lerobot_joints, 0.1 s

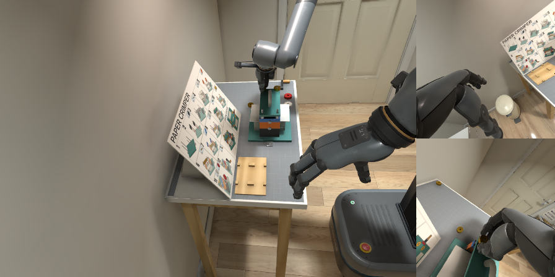R joints 93 39 -110 91 89 -90 165, 582 -172 945, 1 0 -100, -12 -99 0, 17, tips 18 30 123, 25 64 125, 6 63 124, -14 43 57. L joints -25 87 38 105 -92 67 -172, 479 428 1158, 0 0 -100, -100 -1 0, 96, tips 17 13 122, 29 -106 123, 6 -107 125, -18 -107 121. Torso joints 728. Base. Camera 604 777 1609, 17 -70 -69, -99 -10 -14
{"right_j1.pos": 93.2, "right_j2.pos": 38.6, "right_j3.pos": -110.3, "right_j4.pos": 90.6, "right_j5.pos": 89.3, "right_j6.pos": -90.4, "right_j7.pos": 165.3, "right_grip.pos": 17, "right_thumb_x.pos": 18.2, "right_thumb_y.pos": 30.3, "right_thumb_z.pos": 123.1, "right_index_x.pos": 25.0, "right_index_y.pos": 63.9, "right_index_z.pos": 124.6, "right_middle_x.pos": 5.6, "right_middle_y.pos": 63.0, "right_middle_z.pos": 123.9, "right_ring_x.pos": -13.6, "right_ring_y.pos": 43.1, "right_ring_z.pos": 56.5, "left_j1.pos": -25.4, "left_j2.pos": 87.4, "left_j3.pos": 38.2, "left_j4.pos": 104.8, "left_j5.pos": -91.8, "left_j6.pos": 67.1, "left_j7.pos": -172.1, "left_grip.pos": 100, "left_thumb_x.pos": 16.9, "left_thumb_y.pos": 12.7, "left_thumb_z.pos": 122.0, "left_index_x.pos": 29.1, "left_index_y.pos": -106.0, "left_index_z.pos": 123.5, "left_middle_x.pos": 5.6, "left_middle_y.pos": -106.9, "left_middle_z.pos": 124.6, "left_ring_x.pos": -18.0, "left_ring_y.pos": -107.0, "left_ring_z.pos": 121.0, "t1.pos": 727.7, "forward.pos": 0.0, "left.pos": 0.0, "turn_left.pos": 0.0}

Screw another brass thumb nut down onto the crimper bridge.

{"right_j1.pos": 93.1, "right_j2.pos": 38.2, "right_j3.pos": -110.3, "right_j4.pos": 90.0, "right_j5.pos": 89.5, "right_j6.pos": -90.6, "right_j7.pos": 165.3, "right_grip.pos": 2, "right_thumb_x.pos": 19.0, "right_thumb_y.pos": 42.0, "right_thumb_z.pos": 120.2, "right_index_x.pos": 25.0, "right_index_y.pos": 58.2, "right_index_z.pos": 123.2, "right_middle_x.pos": 5.6, "right_middle_y.pos": 58.5, "right_middle_z.pos": 122.3, "right_ring_x.pos": -13.5, "right_ring_y.pos": 43.2, "right_ring_z.pos": 56.5, "left_j1.pos": -25.4, "left_j2.pos": 87.5, "left_j3.pos": 38.1, "left_j4.pos": 104.7, "left_j5.pos": -91.7, "left_j6.pos": 67.1, "left_j7.pos": -172.2, "left_grip.pos": 100, "left_thumb_x.pos": 16.8, "left_thumb_y.pos": 12.7, "left_thumb_z.pos": 122.0, "left_index_x.pos": 29.1, "left_index_y.pos": -106.0, "left_index_z.pos": 123.5, "left_middle_x.pos": 5.6, "left_middle_y.pos": -106.9, "left_middle_z.pos": 124.6, "left_ring_x.pos": -18.0, "left_ring_y.pos": -107.0, "left_ring_z.pos": 121.0, "t1.pos": 727.7, "forward.pos": 0.0, "left.pos": 0.0, "turn_left.pos": 0.0}
